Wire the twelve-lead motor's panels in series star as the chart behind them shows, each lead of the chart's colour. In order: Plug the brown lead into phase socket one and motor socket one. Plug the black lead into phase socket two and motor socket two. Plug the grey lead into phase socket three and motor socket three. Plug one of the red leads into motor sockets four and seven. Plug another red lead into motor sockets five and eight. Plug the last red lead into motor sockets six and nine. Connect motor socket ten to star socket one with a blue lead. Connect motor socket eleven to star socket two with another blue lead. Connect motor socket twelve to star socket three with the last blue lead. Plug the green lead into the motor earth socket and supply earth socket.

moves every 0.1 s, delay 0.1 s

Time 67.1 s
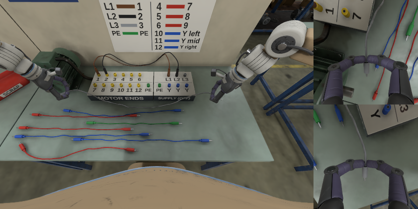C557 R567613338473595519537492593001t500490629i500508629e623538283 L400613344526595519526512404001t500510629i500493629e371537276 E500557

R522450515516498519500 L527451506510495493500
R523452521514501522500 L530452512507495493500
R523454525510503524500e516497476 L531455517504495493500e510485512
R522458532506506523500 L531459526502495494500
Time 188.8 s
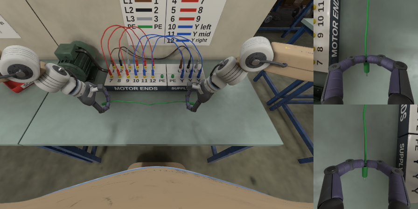C557 R535620331454588513503487599001t500490629i500507630e613547290 L448619332547584527512524404000t500510629i500493630e373538280 E500557

R493482510507503522500 L508477508515489477500
R491481513506505523500 L510474510514489477500
R488478516506506523500 L512470512512488476500
R485475521505508523500 L515466515510487476500
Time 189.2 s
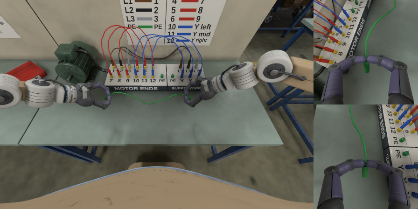C557 R531612336431568524514480597001t500490629i500507630e621554282 L452609336564558550537533413000t500510629i500493630e366545268 E500557

R482473526504510524500 L519463518509487476500e504513503
R478473531503511523500e490518501 L523461522508486477500
R475474536503513522500e483520506 L526461524505485478500
R473478540503515522500e475526508 L527466524503483480500
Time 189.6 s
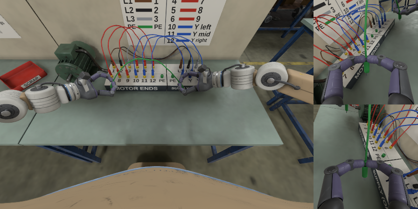C557 R522601349417541538534482592001t500490629i500507630e618561282 L460593345567530568563526427000t500510629i500493630e369550272 E500557

R472484544503518521500e467531509 L527474522500482482500
R474494545502520519500 L525487520498481485500
R478505545502521518500 L523500518496481488500
R483517539502520515500 L518515516496484492500
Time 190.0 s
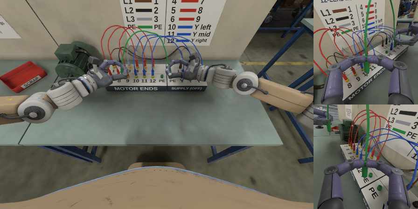C557 R512596368422516560560493580001t500490629i500507630e602575285 L470585355552516584584507446000t500510629i500493630e382561282 E500557

R489525528502516511500 L511524513497489496500
R494525515501511506500 L506524508498494498500
R497519505500506503500 L503519503
R498510499t500512492i500481487 L502509500t500488493i500519487
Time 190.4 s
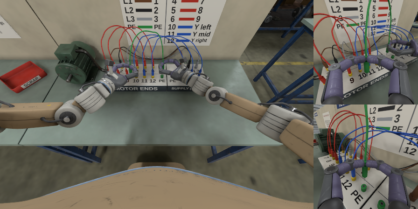C557 R509605379433504574574500567001t500490629i500507630e588584284 L474594360542517589591499458000t500510629i500493630e391570284 E500557

Rt500509495i500486492 L501502499t500492496i500514492
Rt500506497i500490495 Lt500494497i500510494
hold
Rt500507496 Li500511494
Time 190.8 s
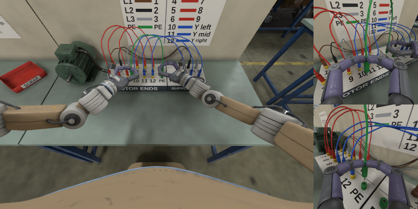C557 R509607380434504575575501566002t500489630i500507630e587585284 L474596361542517589591499458001t500510629i500493630e391571284 E500557

hold
R500501498
R501503498501501500500
R501505498
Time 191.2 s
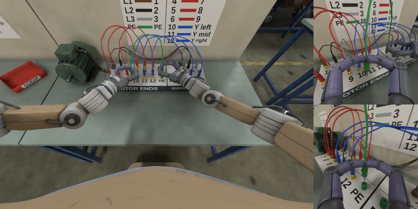C557 R508608379434504575575501566002t500489630i500508631e586585283 L474596361542517589591499458001t500510630i500493631e391571284 E500557

R501505498
R501505499
R500505499
R500506499
